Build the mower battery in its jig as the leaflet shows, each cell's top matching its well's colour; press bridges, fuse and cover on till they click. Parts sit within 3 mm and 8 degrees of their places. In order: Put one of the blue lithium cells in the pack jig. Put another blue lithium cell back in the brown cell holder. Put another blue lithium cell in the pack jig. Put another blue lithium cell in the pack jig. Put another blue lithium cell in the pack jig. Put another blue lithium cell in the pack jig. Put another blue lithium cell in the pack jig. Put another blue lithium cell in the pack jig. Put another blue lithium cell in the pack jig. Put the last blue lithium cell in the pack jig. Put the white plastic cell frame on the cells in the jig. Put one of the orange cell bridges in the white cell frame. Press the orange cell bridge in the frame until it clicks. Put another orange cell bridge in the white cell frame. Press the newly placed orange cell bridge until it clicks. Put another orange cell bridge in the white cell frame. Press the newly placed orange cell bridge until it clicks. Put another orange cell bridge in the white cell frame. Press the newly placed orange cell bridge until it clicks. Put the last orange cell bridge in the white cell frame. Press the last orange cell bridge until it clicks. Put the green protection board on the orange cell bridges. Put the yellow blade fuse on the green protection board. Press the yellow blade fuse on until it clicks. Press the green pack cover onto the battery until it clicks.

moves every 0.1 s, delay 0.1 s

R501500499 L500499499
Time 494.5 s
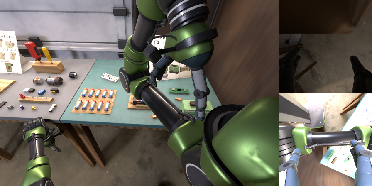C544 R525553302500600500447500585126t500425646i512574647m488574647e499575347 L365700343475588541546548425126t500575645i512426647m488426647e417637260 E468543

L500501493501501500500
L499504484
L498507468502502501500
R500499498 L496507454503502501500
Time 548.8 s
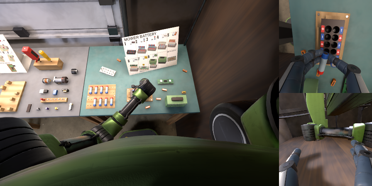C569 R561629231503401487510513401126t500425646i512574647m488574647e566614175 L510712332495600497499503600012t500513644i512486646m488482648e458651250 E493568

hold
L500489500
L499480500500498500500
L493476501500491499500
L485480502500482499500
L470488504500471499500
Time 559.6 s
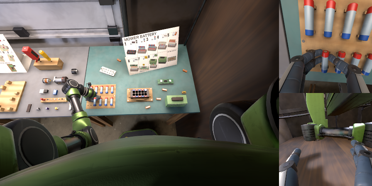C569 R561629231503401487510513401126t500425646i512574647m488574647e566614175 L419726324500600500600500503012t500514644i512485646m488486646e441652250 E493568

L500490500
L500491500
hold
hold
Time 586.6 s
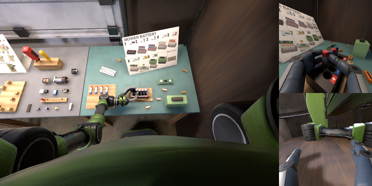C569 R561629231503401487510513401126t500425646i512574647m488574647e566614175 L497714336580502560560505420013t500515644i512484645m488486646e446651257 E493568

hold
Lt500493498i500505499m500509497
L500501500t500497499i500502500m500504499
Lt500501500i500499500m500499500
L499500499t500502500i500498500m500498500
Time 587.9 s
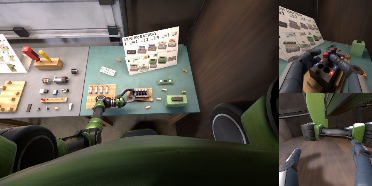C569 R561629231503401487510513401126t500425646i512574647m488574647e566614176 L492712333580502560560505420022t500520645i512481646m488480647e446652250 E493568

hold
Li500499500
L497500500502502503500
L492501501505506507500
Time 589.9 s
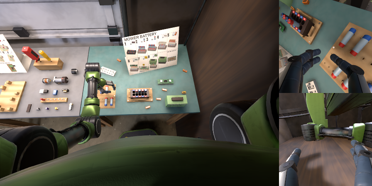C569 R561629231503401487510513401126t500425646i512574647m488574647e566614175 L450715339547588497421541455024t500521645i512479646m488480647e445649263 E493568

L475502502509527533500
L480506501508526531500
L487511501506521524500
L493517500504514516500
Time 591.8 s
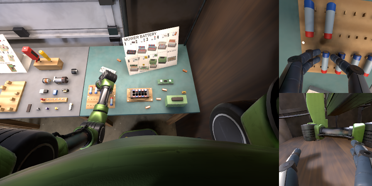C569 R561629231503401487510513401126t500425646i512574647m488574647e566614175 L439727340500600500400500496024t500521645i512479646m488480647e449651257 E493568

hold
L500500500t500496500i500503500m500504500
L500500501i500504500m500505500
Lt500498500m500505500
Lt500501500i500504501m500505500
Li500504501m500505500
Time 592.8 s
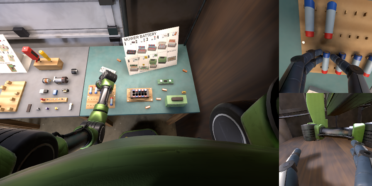C569 R561629231503401487510513401126t500425646i512574647m488574647e566614175 L439727340500600500400500496019t500521646i512484647m488486647e449651258 E493568

L500499500t500485494i500510496
L500498500t500489496i500508497m500511495
L500495500i500509497m500512495
L500491499500499499500
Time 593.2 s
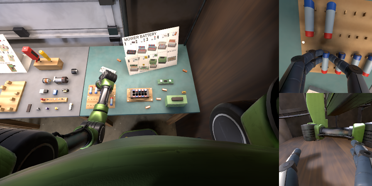C569 R561629231503401487510513401126t500425646i512574647m488574647e566614175 L439727341500600500400500496012t500516644i512486646m488487646e449651258 E493568

L501486498499497497500t500492498i500507498m500509497
L504485498498491490500t500492497
L508484499496484483500i500506498
L514485499494478476500
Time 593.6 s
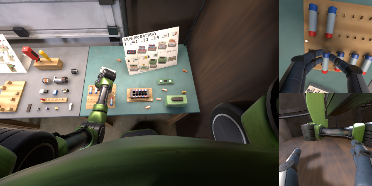C569 R561629231503401487510513401126t500425646i512574647m488574647e566614175 L440723340504600499400504493013t500517644i512487646m488487646e449651257 E493568

L520486498492474471500t500490497i500507498m500510496
L525488497491472468500t500489496i500508497m500511495
L528489496491472467500t500487495i500510496m500512495
L531489495491472467500m500513495
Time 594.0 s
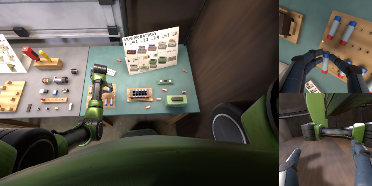C569 R561629231503401487510513401126t500425646i512574647m488574647e566614175 L447719339534594497412531464013t500516644i512486646m488487646e447650261 E493568

L532489494490472467500t500486494i500511496
L533489493490472467500
L533490493490473467500
L533490493489473467500
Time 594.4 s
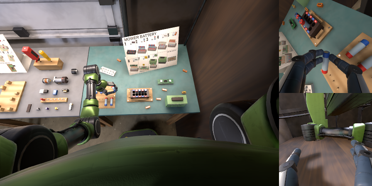C569 R561629231503401487510513401126t500425646i512574647m488574647e566614175 L458714338567574505445554436012t500516644i512487646m488487646e444649262 E493568

L533489492488473467500
L533487492486474467500
L532486492484475467500
L532486491483476467500
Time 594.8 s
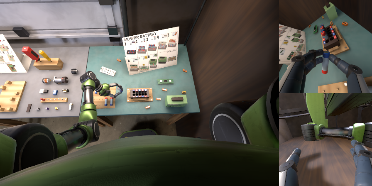C569 R561629231503401487510513401126t500425646i512574647m488574647e566614175 L470710336586547522490556418012t500516644i512487646m488487646e443651258 E493568

L531486491482476467500t500486495m500514494
L531488492481476467500
L529490494481476467500
L526494496482478470500
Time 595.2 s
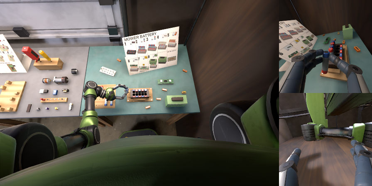C569 R561629231503401487510513401126t500425646i512574647m488574647e566614175 L481704334590519540532534412012t500516644i512487646m488487646e444652251 E493568

L522500498484481475500
L518507502489487483500
L515512505494493491500
L510511506497497496500t500489496i500509497m500512495
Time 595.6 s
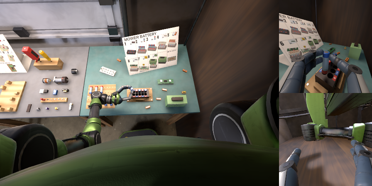C569 R561629231503401487510513401126t500425646i512574647m488574647e566614176 L489703334582502558558504418012t500516644i512487646m488487646e446652247 E493568

Lt500491497i500507498m500510496
hold
hold
hold
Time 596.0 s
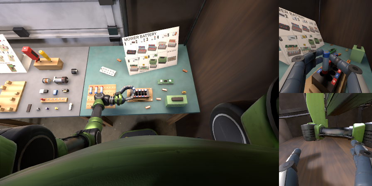C569 R561629231503401487510513401126t500425646i512574647m488574647e566614175 L491706335580500560560499420013t500517645i512487646m488487646e446652249 E493568

hold
hold
hold
L500500501502500501500
L499501502504500501500
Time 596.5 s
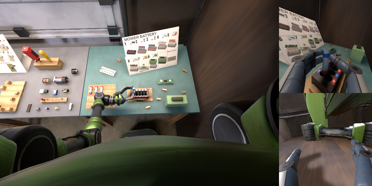C569 R561629231503401487510513401126t500425646i512574647m488574647e566614175 L491706336580501560560500420013t500517645i512487646m488487646e446652250 E493568

L499503502504500501500
L499505502
L499507501501500500500
L499507500
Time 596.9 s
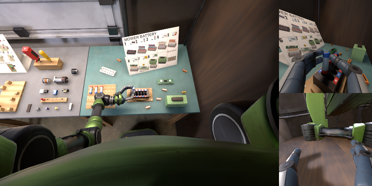C569 R561629231503401487510513401126t500425646i512574647m488574647e566614175 L491707336580499560560503420013t500517645i512487646m488487646e445652251 E493568

L500507500
L500507500
L500507500
L500507500
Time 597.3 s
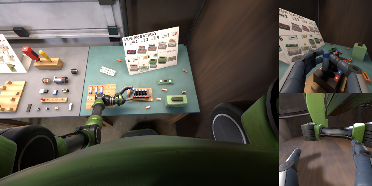C569 R561629231503401487510513401126t500425646i512574647m488574647e566614175 L491709336580499560560503420013t500517645i512487646m488487646e445651254 E493568

L500507500
L500507500
L500507500
L500507500
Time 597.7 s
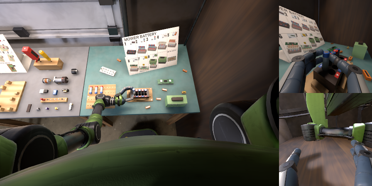C569 R561629231503401487510513401126t500425646i512574647m488574647e566614175 L491712336580499560560503420013t500517645i512487646m488487646e445651257 E493568

L500506500
L500504500
hold
hold
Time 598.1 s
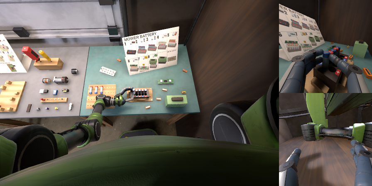C569 R561629231503401487510513401126t500425646i512574647m488574647e566614175 L491714336580499560560503420013t500517645i512487646m488487646e444650260 E493568

hold
L500500500t500492497i500506497m500509496
L500501500t500497499i500503499m500504499
Lt500501500i500499500m500499500
L499500499t500502500i500498500m500498500
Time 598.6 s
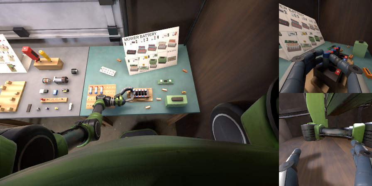C569 R561629231503401487510513401126t500425646i512574647m488574647e566614175 L491714336580499560560503420013t500517645i512486646m488487646e444650260 E493568

L495496496t500503500i500497500m500497500
L491493492t500503500i500497500m500497500
L488491490t500502500i500496500m500496500
L487492490i500496500m500496500
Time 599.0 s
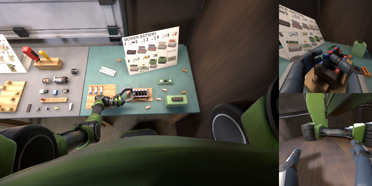C569 R561629231503401487510513401126t500425646i512574647m488574647e566614175 L489713335580499560560503420020t500521645i512483646m488484646e444651258 E493568

L491494493m500496500
L495497496
hold
hold
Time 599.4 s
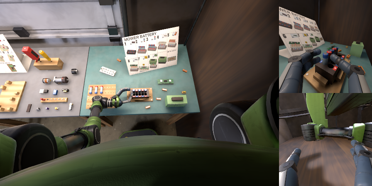C569 R561629231503401487510513401126t500425646i512574647m488574647e566614176 L486711333580499560560503420024t500521645i512480646m488480647e444652253 E493568

hold
hold
L492501499495498502500
L482502497489496504500
L468503494481493508500
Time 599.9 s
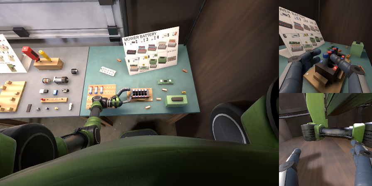C569 R561629231503401487510513401126t500425646i512574647m488574647e566614175 L486711332580500560560503420024t500521645i512480646m488479647e444652252 E493568

L458504492475490510500
L451504491470487513500
L447504490468486515500
L446503489466485516500
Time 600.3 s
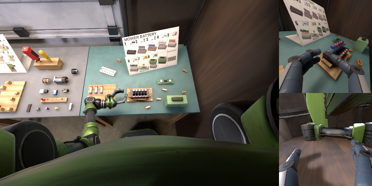C569 R561629231503401487510513401126t500425646i512574647m488574647e566614175 L473713330572525564568490428024t500521645i512480646m488479647e446653241 E493568

L446502489466484516500
L447501490466483516500
L448501490466483517500
L448500490466483517500
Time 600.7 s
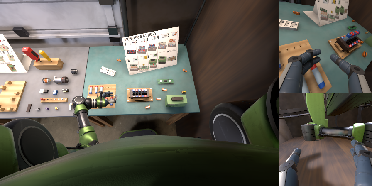C569 R561629231503401487510513401126t500425646i512574647m488574647e566614176 L454715327553561558582479448024t500521645i512480646m488479647e450653234 E493568

L449500489466482518500
L449499489467482518500
L451499489468481518500
L454499490470482517500
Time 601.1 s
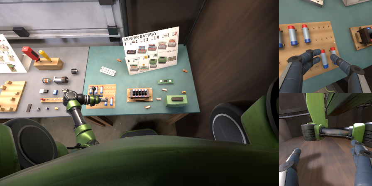C569 R561629231503401487510513401126t500425646i512574647m488574647e566614176 L436716322528589536595481474024t500521645i512480646m488479647e449653235 E493568

L459499491472483516500
L467499493478487513500
L476499494483490510500
L486499496490494506500
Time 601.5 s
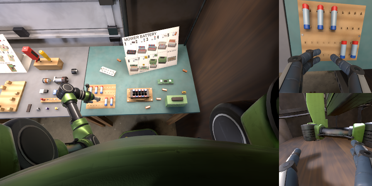C569 R561629231503401487510513401126t500425646i512574647m488574647e566614175 L421716318506599508600494498024t500521645i512480646m488479647e446653241 E493568

hold
hold
L500500500
hold
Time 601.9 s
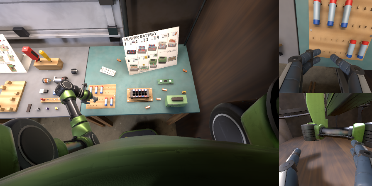C569 R561629231503401487510513401126t500425646i512574647m488574647e566614175 L417716317500600500600500503024t500521645i512480646m488479647e444653243 E493568

hold
B501496500
B503484500
B506468500
B508457500
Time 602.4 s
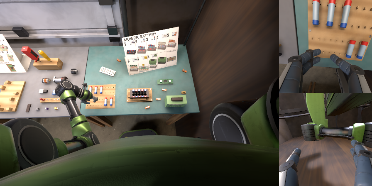C569 R562629232503401487510513401126t500425646i512574647m488574647e569614176 L418716318501600500600499503024t500521645i512480646m488479647e447653244 E493568

B509454500
B508460500
B505473500
hold
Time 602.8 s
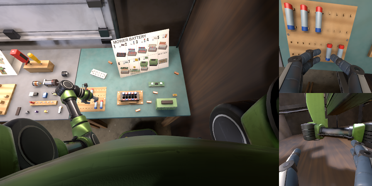C569 R561629231504401488510513401126t500425646i512574647m488574647e565614175 L416715317500600500600500503024t500521645i512480646m488479647e442653242 E493568

hold
hold
hold
hold
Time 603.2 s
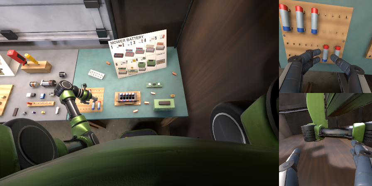C569 R560629231503401487509513401126t500425646i512574647m488574647e566614175 L417716317501600500600499504024t500521645i512480646m488479647e445653244 E493568

hold
hold
hold
hold
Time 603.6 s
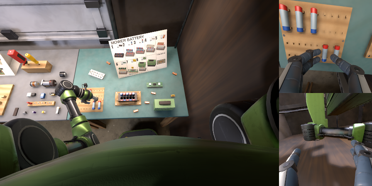C569 R561629231504401487510513401126t500425646i512574647m488574647e566614175 L417715317500600500600500503024t500521645i512480646m488479647e443653243 E493568

hold
hold
hold
L502505500
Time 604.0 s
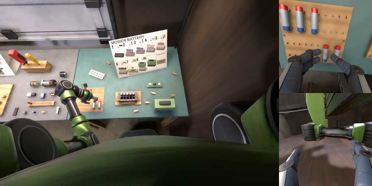C569 R561629231503401487510513401126t500425646i512574647m488574647e567614176 L418716317500600500600500503024t500521645i512480646m488479647e445653244 E493568

L502510500
L501513500
L500513500
hold
